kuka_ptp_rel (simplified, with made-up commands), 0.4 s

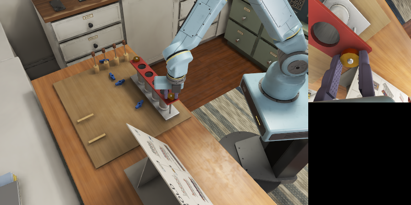R joints 17 35 34 111 -42 49 -64, 526 67 995, 1 0 -100, -100 7 -1, 27. Torso joints 580. Camera 640 693 1703, -4 -64 -76, -100 8 -2

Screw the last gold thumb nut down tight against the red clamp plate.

PTP_REL {A1 -9.95, A2 -1.63, A3 -12.15, A4 -1.69, A5 10.49, A6 -1.86, A7 41.05}
GRIP(17.9)
